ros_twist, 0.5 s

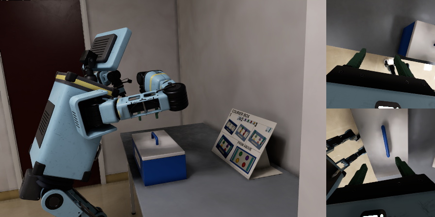R 359 -122 297, 1 1 -100, 96 -30 1, 80. L 414 298 311, 32 -11 -94, -30 -95 1, 80. Base. Camera -224 -1295 591, 49 85 -19, 86 -51 -6

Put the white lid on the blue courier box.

finished: true
